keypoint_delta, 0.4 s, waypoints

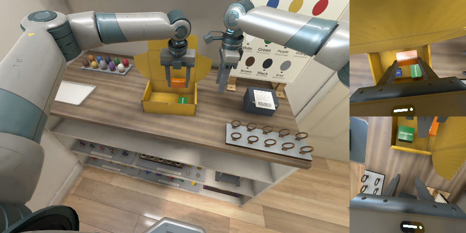R 192 403 535, -1 100 0, 9 0 100, 53. L 14 425 576, 2 98 18, 100 0 -10, 69. Base. Head 13 48. Camera 528, 0 75 66, 100 0 0

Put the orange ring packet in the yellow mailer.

R500500500 L500568502495501501504501499 B500500500
